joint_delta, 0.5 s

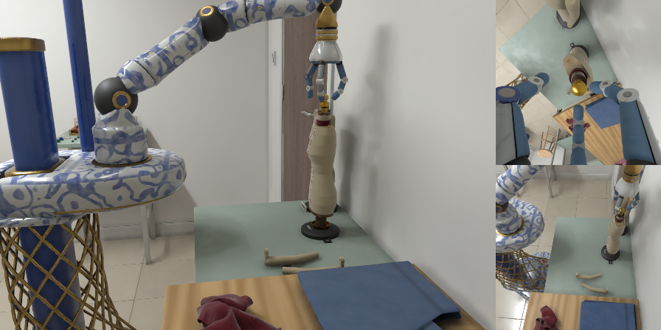R joints -24 52 -61 53 44 94 43, 634 0 423, 0 1 -100, 46 -89 -1, 61, tips 0 -58 146, 25 14 146, -25 15 146. Torso joints 591. Base. Camera 260 -1120 533, 13 96 -26, 99 -14 -2

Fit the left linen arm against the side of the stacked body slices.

R460450483666469420293499t500500500i501500500m500500500 B500500500
